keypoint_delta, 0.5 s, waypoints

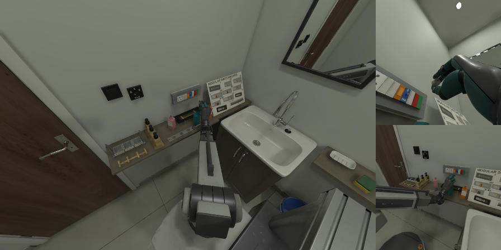R 94 559 764, -25 -22 94, 24 -96 -16, 11, tips 15 35 122, 24 61 122, 7 61 123, -8 28 64, -17 31 56. Base. Camera 770, 0 72 69, 100 0 0

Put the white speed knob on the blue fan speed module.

R510478571421534460407554469t502517493i498491497m499490496r500500499l500500500 B500500500
